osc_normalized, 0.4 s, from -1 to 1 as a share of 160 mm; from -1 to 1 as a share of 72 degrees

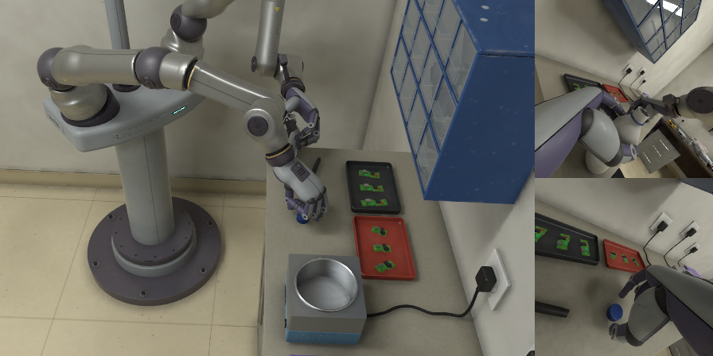R 752 -2 32, 0 0 -100, 98 20 0, 25, tips 17 19 136, 25 84 138, 5 36 99, -11 31 88. L 580 106 95, 31 -92 -22, -95 -32 2, 46, tips 18 -20 137, 25 -81 138, 6 -84 138, -15 -84 134. Camera 1283 -655 952, -51 50 -70, 67 74 5

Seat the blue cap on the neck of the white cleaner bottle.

[-0.003, 0.007, -0.088, 0.000, 0.000, 0.000, 0.60, -0.006, -0.021, 0.007, -0.001, 0.016, 0.007, 0.000, 0.003, 0.008, 0.000, 0.002, 0.008, 0.000, 0.000, 0.000, 0.000, 0.000, 0.000, 0.41, 0.000, 0.000, 0.000, 0.000, 0.000, 0.000, 0.000, 0.000, 0.000, 0.000, 0.000, 0.000]
